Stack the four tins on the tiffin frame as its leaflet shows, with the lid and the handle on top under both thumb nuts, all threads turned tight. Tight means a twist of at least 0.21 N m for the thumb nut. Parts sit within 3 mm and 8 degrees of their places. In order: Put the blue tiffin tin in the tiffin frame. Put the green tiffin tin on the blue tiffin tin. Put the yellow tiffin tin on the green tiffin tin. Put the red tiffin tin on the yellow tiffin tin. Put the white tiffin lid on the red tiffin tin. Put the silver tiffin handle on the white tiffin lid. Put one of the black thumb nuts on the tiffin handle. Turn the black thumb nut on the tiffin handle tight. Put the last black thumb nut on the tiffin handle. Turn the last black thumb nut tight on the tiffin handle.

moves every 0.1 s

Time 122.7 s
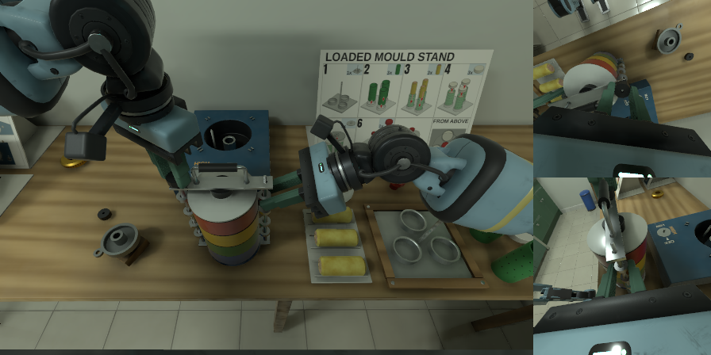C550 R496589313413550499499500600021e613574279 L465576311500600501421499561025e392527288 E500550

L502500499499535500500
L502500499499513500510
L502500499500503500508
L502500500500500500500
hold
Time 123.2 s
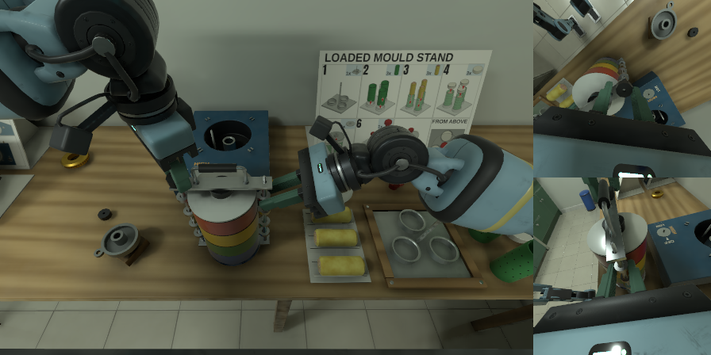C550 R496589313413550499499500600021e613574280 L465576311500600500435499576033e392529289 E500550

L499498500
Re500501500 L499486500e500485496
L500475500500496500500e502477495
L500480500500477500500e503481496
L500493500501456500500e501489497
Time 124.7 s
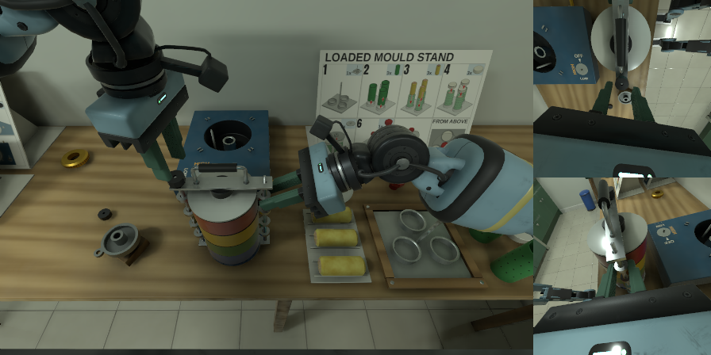C550 R496589313413550499499500600021e613574280 L465568311500600499487499401033e393512284 E500550

L500500500501444500500e502490496
L500500501501444500500
L499500500501444500500e502489495
L499500500502445500500
L500500500501445500500e502489495
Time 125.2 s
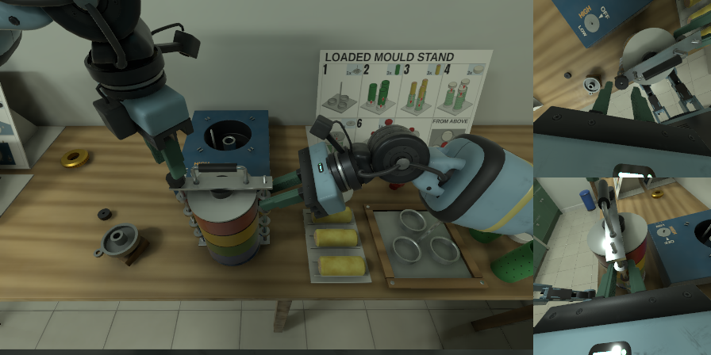C550 R496589313413550499499500600021e613574280 L465569311500600500579500439033e394506281 E500550

L500499500501444499500
L500500501501444499500e503488494
L500500500501445500500
L500500500501445500500e504491496
L500499500501444500500e501497499
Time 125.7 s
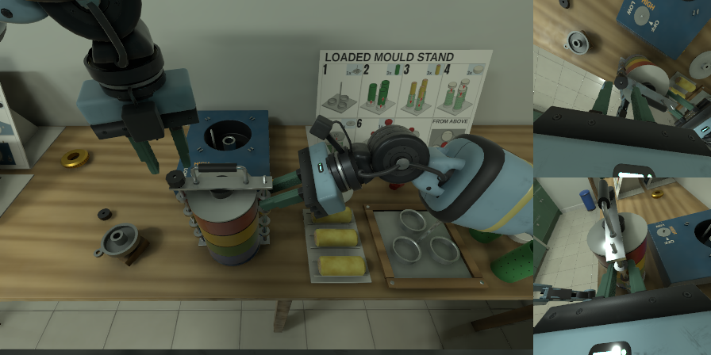C550 R496589313413550499499500600021e613574280 L465568311500600500592500539033e396500278 E500550

L499500500501444500500e500500500
L500500500501447500500e500500500
L500501500501466500500
L500500500500487500500
hold
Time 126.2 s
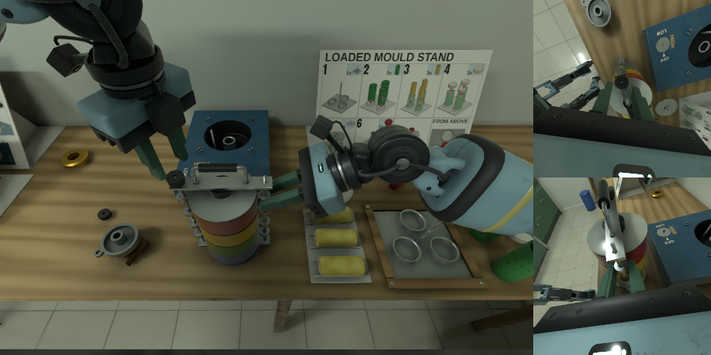C550 R496589313413550499499500600021e613574280 L465568311500600500552500585033e396499278 E500550

L500500500500500500500
hold
L500501500e498504502
L500512500e495515508
L499525500e495521511
L500521500e497514507
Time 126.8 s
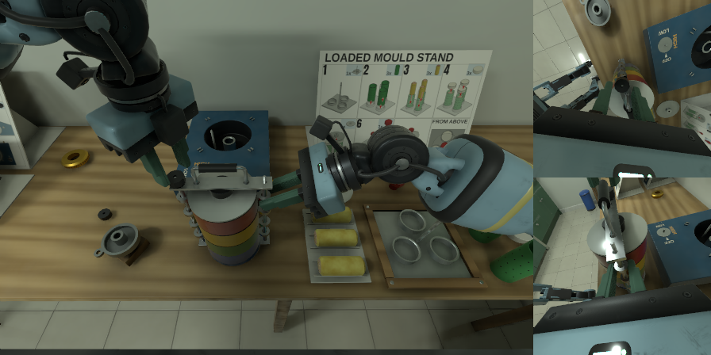C550 R496589313413550499499500600021e613574280 L465574311500600500552500585033e395505281 E500550

L500509500500500500466
hold
hold
hold
L500500500500502500500
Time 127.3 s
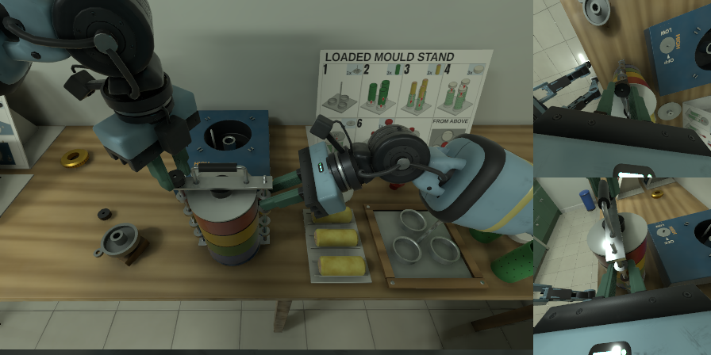C550 R496589313413550499499500600021e613574280 L465576311500600500552500585025e395505282 E500550

L500500500500522500500
L501500500499545500500e496510504
L501500500499556500500
L501500500498558500500e497513505
L501500500498558501500
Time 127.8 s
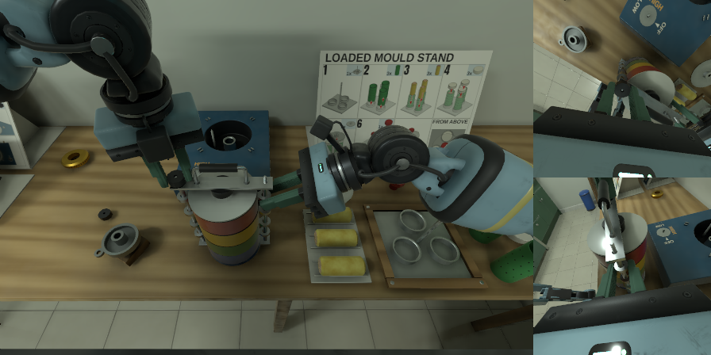C550 R496589313413550499499500600021e613574279 L465576311501600501597499525025e393510283 E500550

L502500500499558501500e497513505
L502500500499558501500
L502501499498558501500e500511505
L503500499499559501500
L503500499499559500500e499511504
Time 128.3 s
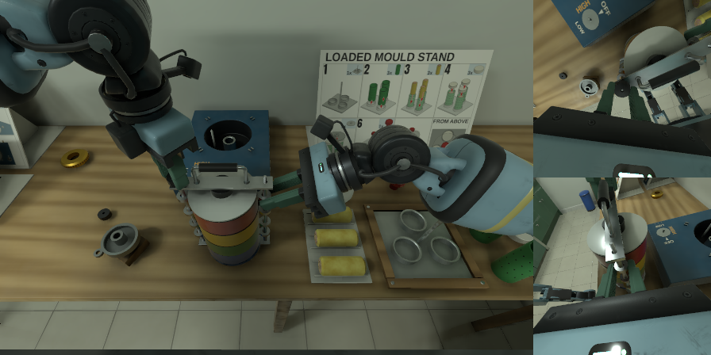C550 R496589313413550499499500600021e613574279 L464576311500600500568500426025e392516285 E500550

L503501499498559500500
L503501499498558500500e502510505
L504500499498558500500
L504501498498557500500e501509504
L504501498498549500500e500511504
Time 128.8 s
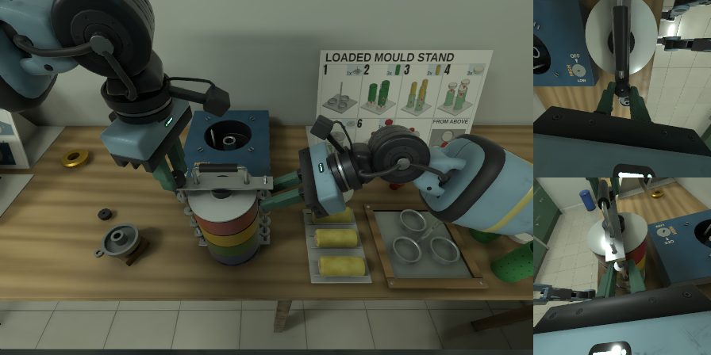C550 R497589313413550499499500600021e613574279 L464576311499600501467501406025e392520286 E500550

L503501498498538499500e502507503
L503500498498533500500
L503500498498532500500e502506503
L503500498497532500500
L503500498498531500500
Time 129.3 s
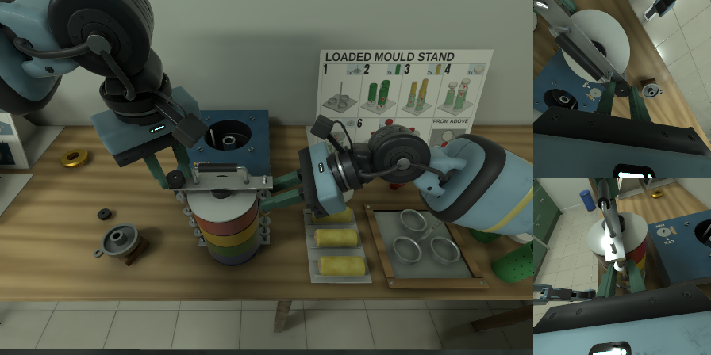C550 R496589313413550499499500600021e613574279 L464576311500600501417500444026e391523287 E500550

L503500498498521500500
hold
hold
R500500500500501500525 L503500498499502500510
L503500498499502500508
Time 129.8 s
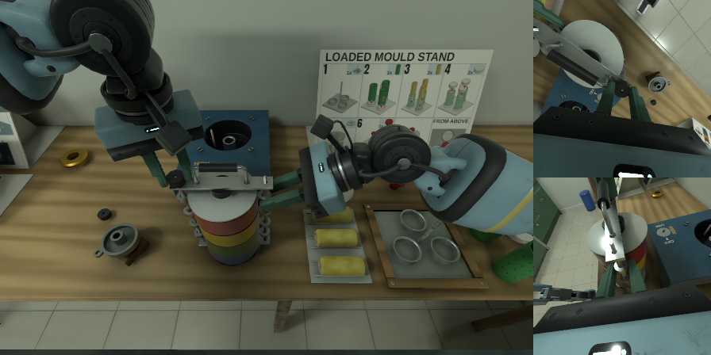C550 R496589313413550499499500600029e613574279 L465576311500600500409500459028e392523287 E500550

L502500498
hold
hold
hold
R505497500 L501496499
R511494500 L501490499e501498500
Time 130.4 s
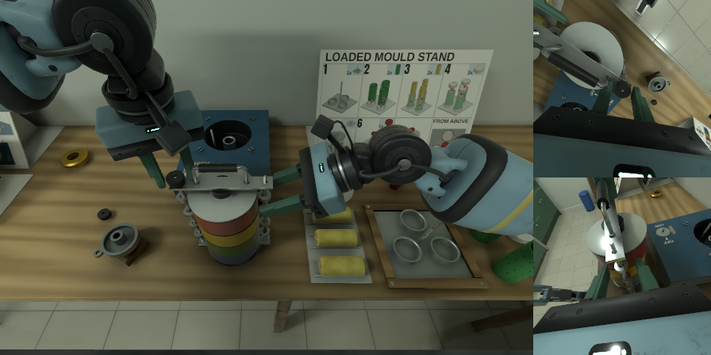C550 R497588313413550500500500600046e614573279 L465575311499600500408499460034e392523287 E500550

R519489499500500499500 L501481498e501495499
R528486499500500496500 L499476498
R540483498500500488500 L490476497
R550481496500499480500 L478482497e483489484
R558480495499500473500 L462494496e470495475
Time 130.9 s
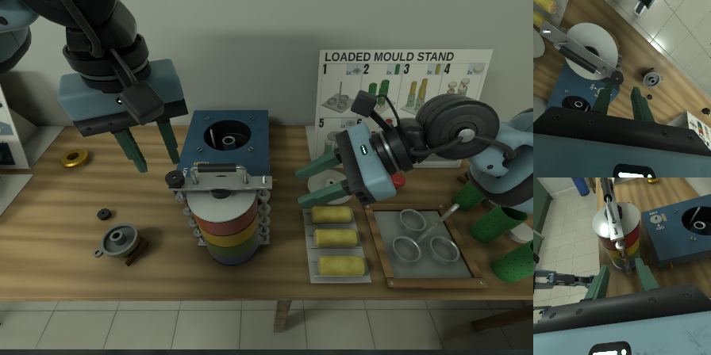C550 R515581312423564500500500600046e623563274 L460565310499600500408499460034e388519284 E500550

R564479494499500467500 L452504494
R567478493499500465500 L449509493
R568476494500500465500e504461498 L453510494
R567476494499500465500e502465499 L465508495
R562477495499500468500e500471499 L477505497499500500500
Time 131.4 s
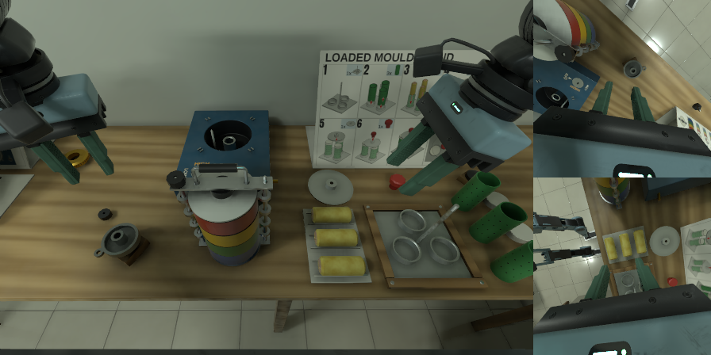C550 R551569309474597500500500600046e628542272 L436569308500600500408500460034e371524268 E500550

R548483496499500475500e500477498 L489503499
R532488498499500483500e500479497
R516494499499500491500 L500501500
hold
hold
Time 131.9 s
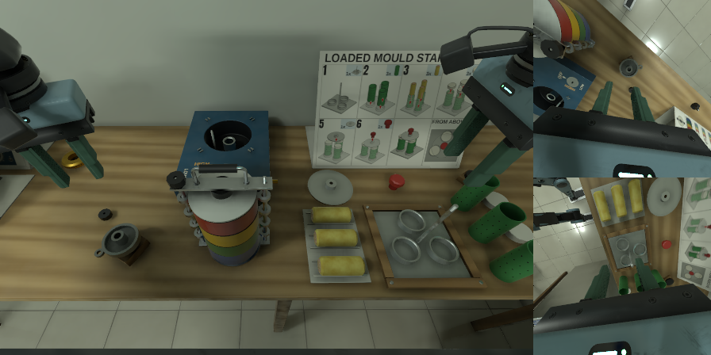C550 R565564308500600499500501600046e628535271 L433570307500600499408500460034e369525266 E500550

hold
L500499500
B500502500
B500505500
B500509500
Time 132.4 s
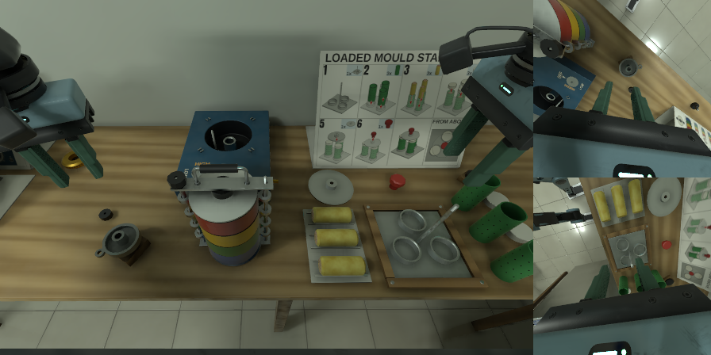C550 R565564308500600499500501600046e628535271 L433570307500600499408499460034e369525266 E500550

B500512500
B500516500
B500519500
B500522500
B500525500
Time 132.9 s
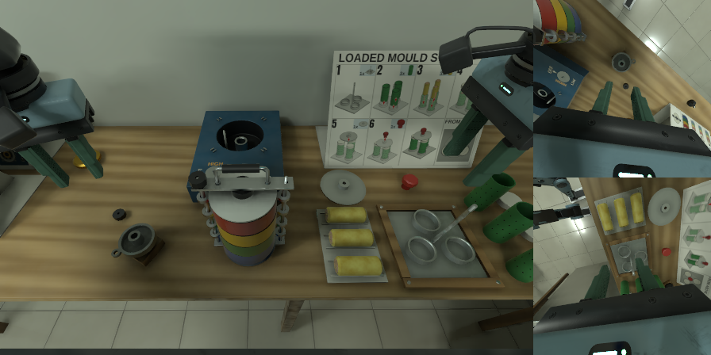C550 R565564308500600499500501600046e628535271 L433570307500600499408499460034e369525266 E500550

B500528500
B500530500
B500532500
R500500500 B500534499
B500536499
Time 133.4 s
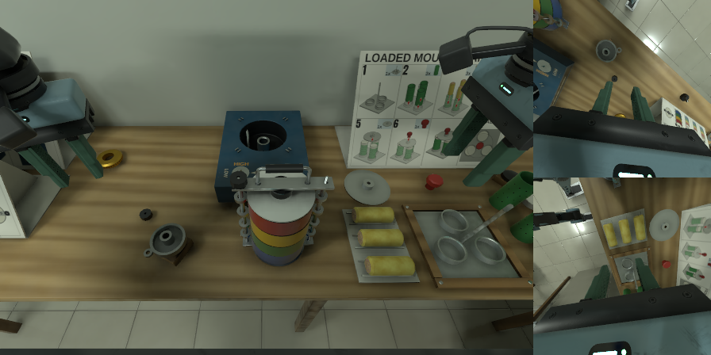C550 R565564308500600499500501600046e628535271 L433570307500600499408499460034e369525266 E500550

B500537500
B500538500
B500539500
B500539500
B500539500
